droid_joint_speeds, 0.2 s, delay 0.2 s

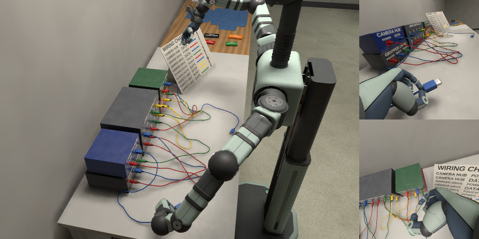R joints 153 62 39 91 63 -43 2, 481 -317 1157, -9 84 -53, 65 -35 -68, 14, tips 14 20 91, 14 58 91, 6 36 62, -8 34 55. L joints 95 65 12 60 -37 -67 -58, 372 442 839, -39 -43 -82, -75 66 1, 0, tips 14 -30 91, 16 -44 92, 6 -37 54, -8 -35 48. Torso joints 762. Base. Camera 194 1090 1867, 17 -74 -65, -98 -22 -1

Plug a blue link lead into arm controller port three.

[0.00, 0.00, 0.00, 0.00, 0.00, 0.00, 0.00, 0.82, 0.000, 0.000, 0.000, 0.000, 0.000, 0.000, 0.000, 0.000, 0.000, 0.000, 0.000, 0.000, 0.94, 0.05, -0.89, 0.58, -0.02, 0.47, 0.24, 1.00, 0.000, 0.000, 0.000, 0.000, 0.000, 0.000, 0.000, 0.000, 0.000, 0.000, 0.000, 0.000, 0.000, 0.000, 0.000, 0.00]
